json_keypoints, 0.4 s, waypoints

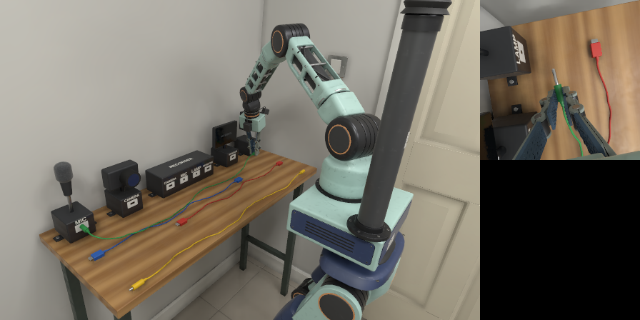R 557 -324 70, 4 -25 -97, -99 -11 -1, 12. Base. Camera -203 752 622, 56 -72 -42, -77 -63 4
{"arm": {"points": [552.7, -295.0, 186.4, 573.1, -322.6, 70.3, 540.9, -326.2, 70.0]}, "base": [0.0, 0.0, 0.000]}

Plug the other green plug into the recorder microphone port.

{"arm": {"points": [517.6, -195.5, 202.1, 541.3, -216.3, 85.8, 523.9, -226.3, 85.8]}}
